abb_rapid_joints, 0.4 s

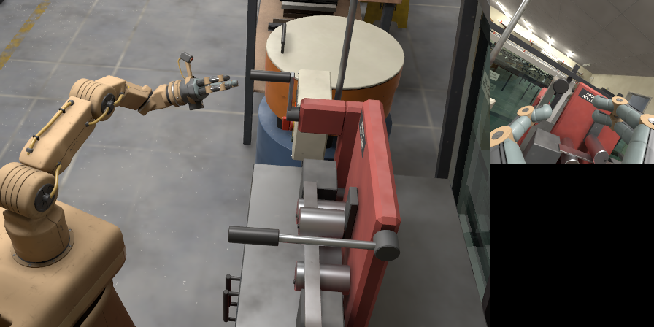R joints -3 69 63 -152 112 152, 531 -180 1169, 30 -89 34, -83 -8 54, 43, tips 0 -30 108, 10 28 109, -10 28 109. Torso joints 514. Camera -421 -660 1891, 67 31 -67, 45 -89 3
MoveAbsJ [-2.9,68.7,62.7,-151.7,111.9,151.9], vmax, fine, tool0;
g_MoveTo 43.3;
Set_thumb [0.0,-29.5,107.9];
Set_index [9.7,27.9,108.7];
Set_middle [-9.7,28.3,108.7];
Set_torso [514.4];

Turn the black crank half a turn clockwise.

MoveAbsJ [4.0,76.1,47.4,-156.0,98.3,163.4], vmax, fine, tool0;
g_MoveTo 43.1;
Set_thumb [0.0,-29.5,108.0];
Set_index [9.7,28.2,108.8];
Set_middle [-9.7,28.2,108.8];
